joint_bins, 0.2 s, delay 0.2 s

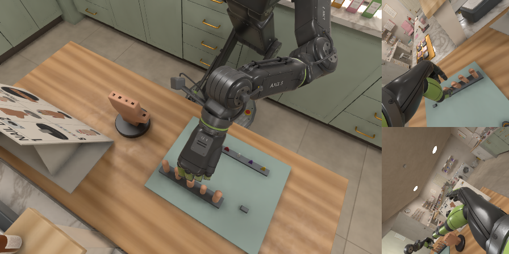R joints 22 35 20 108 -91 51 -121, 521 -299 341, 32 93 17, 94 -33 5, 96, tips 15 -12 123, 21 106 124, 4 106 125, -13 107 122, -28 104 102. L joints 73 37 -51 62 45 -76 28, 676 349 137, -1 2 -100, -97 -23 1, 15, tips 15 -26 125, 15 -68 125, 6 -44 74, -10 -40 66, -21 -39 60. Torso joints 438. Base. Camera 806 459 643, -36 -33 -87, -69 72 1

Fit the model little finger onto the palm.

128 128 128 128 128 128 128 255 128 128 128 128 128 128 128 128 128 128 128 128 128 128 128 125 129 129 124 128 134 124 40 128 128 128 128 128 128 128 128 128 128 128 128 128 128 128 128 128 128 128
